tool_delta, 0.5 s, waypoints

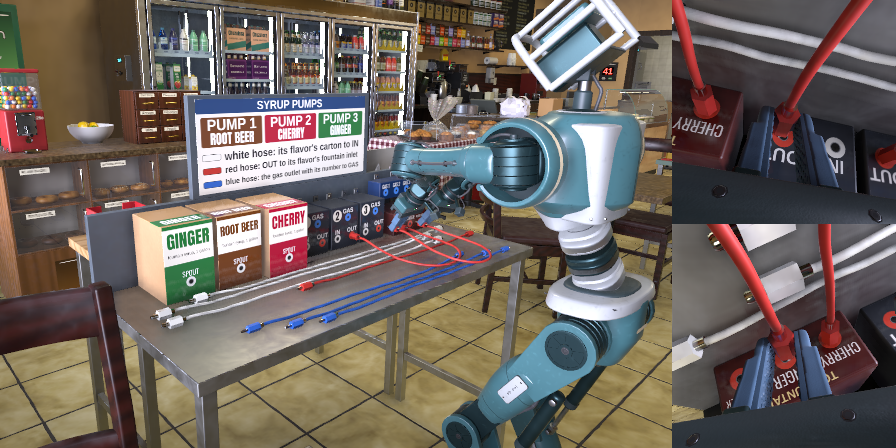R 307 475 1731, -53 79 29, -72 -25 -65, 18. L 202 471 1659, -37 83 42, -73 2 -68, 18. Base. Camera 1326, 0 27 96, 100 -2 0

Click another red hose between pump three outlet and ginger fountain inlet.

R503497516500500499482 L503500517501499500482 B500500500
